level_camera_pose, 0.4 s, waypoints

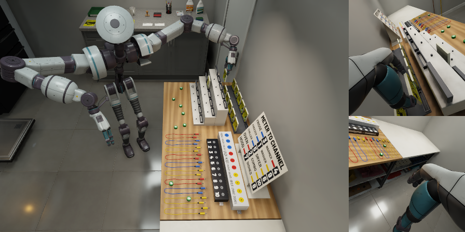R -409 1096 853, 0 100 0, 50 0 -86, 119, tips 21 -14 152, 30 130 154, 6 130 155. L 478 1123 1603, -13 99 -3, -5 2 100, 45, tips 21 -14 153, 21 -102 154, 9 -55 79. Base. Camera 2194, 1 73 68, 100 -1 0
R398774463500600500550500414119t500500500i500500500m500500500 L619781651487599497495502600045t500500500i500500500m500500500 B500500500

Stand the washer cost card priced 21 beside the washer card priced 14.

L613759643486599498495502600029t501481498i502519498m500500499
